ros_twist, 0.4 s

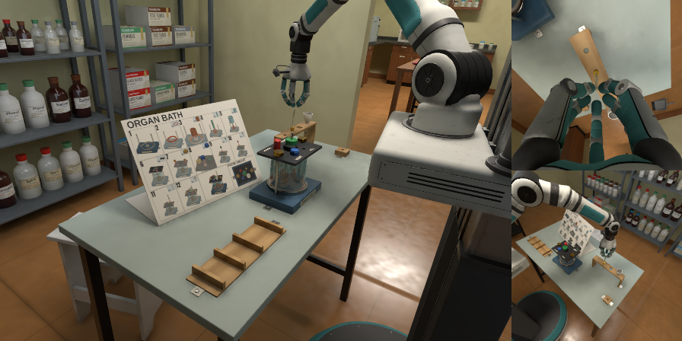R 535 -414 233, 0 0 -100, 7 -100 0, 20, tips 0 -18 147, 17 -6 147, 10 14 147, -11 14 147, -17 -5 147. Base. Camera 117 830 552, 38 -82 -43, -90 -44 5

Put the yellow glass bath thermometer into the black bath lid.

twist: {linear: {x: -0.002, y: 0.002, z: -0.045}, angular: {x: 0.00, y: 0.00, z: 0.00}}
gripper: {position: 0.020}
thumb: {thumb_x: 0.000, thumb_y: 0.000, thumb_z: 0.000}
index: {index_x: 0.000, index_y: 0.000, index_z: 0.000}
middle: {middle_x: 0.000, middle_y: 0.000, middle_z: 0.000}
ring: {ring_x: 0.000, ring_y: 0.000, ring_z: 0.000}
little: {little_x: 0.000, little_y: 0.000, little_z: 0.000}
cmd_vel: {linear: {x: 0.000, y: 0.000}, angular: {z: 0.000}}
